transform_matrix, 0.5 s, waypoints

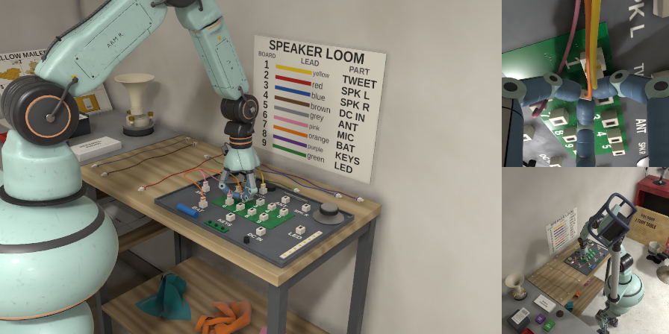R 447 -112 14, -2 -8 -100, 69 -72 4, 9, tips 0 -13 131, 13 6 132, -9 5 131. Base. Camera -412 -900 603, 69 61 -39, 67 -74 2
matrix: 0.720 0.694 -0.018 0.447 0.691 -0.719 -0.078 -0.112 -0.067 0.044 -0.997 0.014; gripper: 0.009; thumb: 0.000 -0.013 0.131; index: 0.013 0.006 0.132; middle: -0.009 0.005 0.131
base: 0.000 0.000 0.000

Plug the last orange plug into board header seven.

matrix: 0.684 0.729 0.000 0.441 0.729 -0.684 -0.028 -0.114 -0.020 0.019 -1.000 0.047; gripper: 0.000; thumb: 0.000 -0.008 0.128; index: 0.002 0.001 0.126; middle: -0.001 0.001 0.125
